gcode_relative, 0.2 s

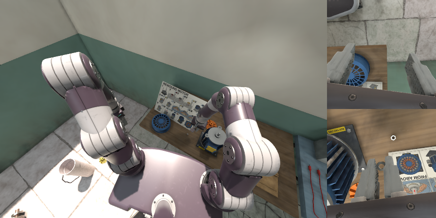R 404 -114 163, 1 0 -100, 28 96 1, 14. L 269 379 297, 0 0 -100, 47 88 0, 80. Base. Camera 11 21 914, 55 16 -82, 27 -96 0

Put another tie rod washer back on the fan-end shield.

T1 G91 G1 X-12.6 Y-28.8 Z38.7 A0.0 B0.0 C0.0 S7.7
